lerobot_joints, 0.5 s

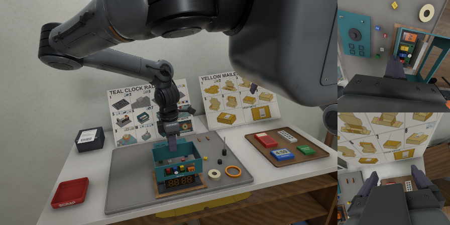R joints 8 -1 4 110 -3 -93 -1, 537 -260 214, 42 0 -91, 0 -100 0, 94. L joints 76 50 -111 119 -66 -22 -115, 336 235 123, 0 0 -100, -100 0 0, 2. Torso joints 679. Base. Camera -278 320 557, 90 -12 -42, -18 -98 -10
{"right_j1.pos": 7.8, "right_j2.pos": -1.4, "right_j3.pos": 3.6, "right_j4.pos": 110.4, "right_j5.pos": -2.8, "right_j6.pos": -93.2, "right_j7.pos": -1.1, "right_grip.pos": 100, "left_j1.pos": 76.0, "left_j2.pos": 50.3, "left_j3.pos": -110.7, "left_j4.pos": 118.5, "left_j5.pos": -65.8, "left_j6.pos": -22.4, "left_j7.pos": -115.0, "left_grip.pos": 2, "t1.pos": 679.4, "forward.pos": 0.0, "left.pos": 0.0, "turn_left.pos": 0.0}

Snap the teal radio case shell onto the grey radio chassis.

{"right_j1.pos": 7.8, "right_j2.pos": -1.4, "right_j3.pos": 3.7, "right_j4.pos": 110.4, "right_j5.pos": -2.8, "right_j6.pos": -93.2, "right_j7.pos": -1.1, "right_grip.pos": 100, "left_j1.pos": 74.0, "left_j2.pos": 49.5, "left_j3.pos": -111.2, "left_j4.pos": 116.1, "left_j5.pos": -63.6, "left_j6.pos": -23.4, "left_j7.pos": -117.2, "left_grip.pos": 0, "t1.pos": 679.5, "forward.pos": -0.2, "left.pos": 0.2, "turn_left.pos": 0.0}
